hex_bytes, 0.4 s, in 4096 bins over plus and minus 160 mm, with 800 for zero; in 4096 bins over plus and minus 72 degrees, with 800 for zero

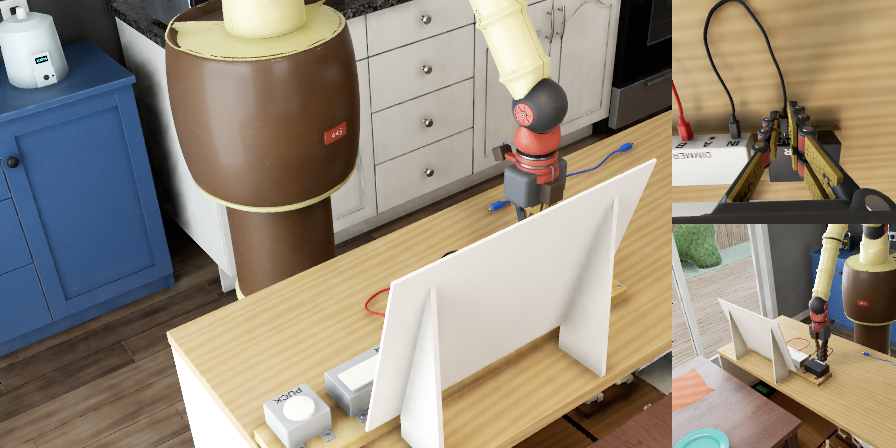R 263 832 1157, 0 100 0, 84 0 55, 11. Base. Camera 881, -4 54 84, 100 8 0

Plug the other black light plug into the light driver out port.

77D8017F2800800800FFF800800800
